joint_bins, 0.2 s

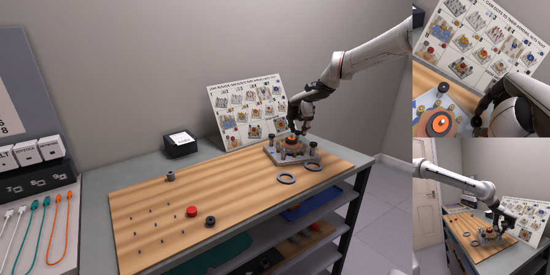R joints 43 16 93 11 45 -48, 584 -385 886, -1 2 -100, 94 -34 -2, 9, tips 15 45 177, 29 87 178, 9 63 99, -14 59 89, -30 57 80. Torso joints 332. Base. Camera 187 414 1257, 71 -56 -42, -65 -76 -8

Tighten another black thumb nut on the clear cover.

128 128 128 128 128 128 24 126 128 128 130 128 128 128 128 128 128 128 128 128 128 128 128 128 128 128
